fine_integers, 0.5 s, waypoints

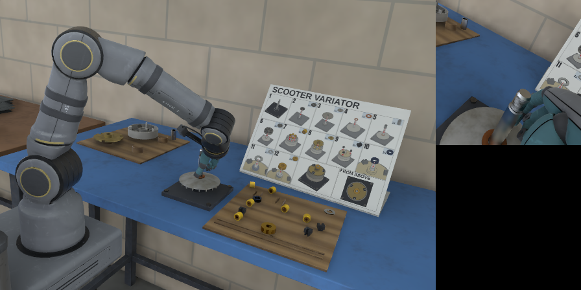R 372 -197 60, -1 36 -93, 100 2 -1, 22, tips 13 15 91, 14 64 92, 5 36 62. Base. Camera -437 -614 456, 86 40 -32, 45 -89 9
37160,-19708,5968,-19988,-20262,-3680,2234,1343,1502,9076,1365,6351,9198,536,3640,6191,0,0,0

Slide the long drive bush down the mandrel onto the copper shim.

37185,-20241,7275,-19983,-20264,-3676,2289,1336,1497,9076,1361,6344,9202,537,3646,6167,9,-19,3
